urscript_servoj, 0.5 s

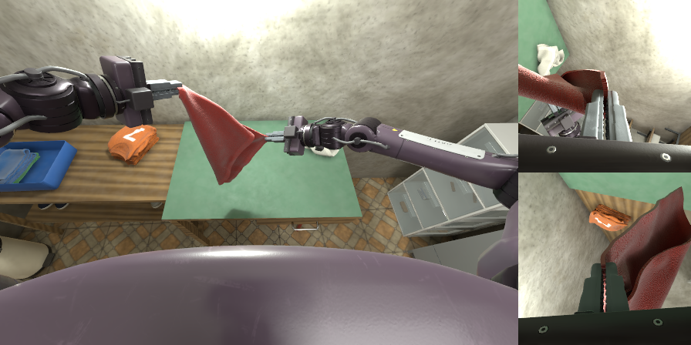R joints 66 54 -91 102 -16 9 37, 544 -35 352, 35 81 -47, -91 16 -39, 3. L joints 77 94 -68 138 -30 -1 15, 491 183 580, 71 -57 -41, 39 -17 91, 3. Torso joints 920. Base. Head 0 60. Camera 122 1 854, 50 0 -87, 0 -100 0
servoj([1.1476, 0.9366, -1.5875, 1.7722, -0.2778, 0.1609, 0.6494]) # right
rq_move(249) # right
servoj([1.3356, 1.6486, -1.1795, 2.4006, -0.5193, -0.0180, 0.2573]) # left
rq_move(249) # left
set_torso([0.920])
set_base([0.000, 0.000, 0.0000])
set_head([-0.0012, 1.0481])

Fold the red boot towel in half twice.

servoj([1.1976, 0.9978, -1.5961, 1.9699, -0.3372, -0.1982, 0.6155]) # right
rq_move(246) # right
servoj([1.2733, 1.6971, -1.2227, 2.4581, -0.5144, -0.2403, 0.2961]) # left
rq_move(254) # left
set_head([0.0005, 1.0474])
